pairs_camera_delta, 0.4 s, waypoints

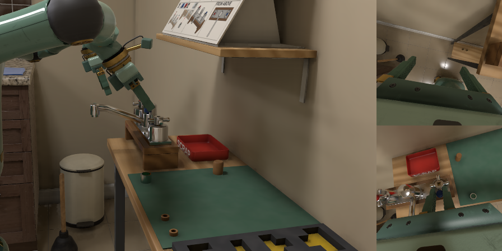R -102 -53 1077, 51 77 38, 30 25 -92, 17. L -290 -131 1492, 29 90 34, 29 25 -92, 110. Base. Camera 385, 4 -97 -25

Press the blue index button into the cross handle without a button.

R: position x=+26 y=+0 z=+8 rotation rx=+0.6 ry=-0.1 rz=+0.3 grip=-17 | L: position x=+0 y=+0 z=+0 | base forward=+0 left=+0 turn_left=+0.0
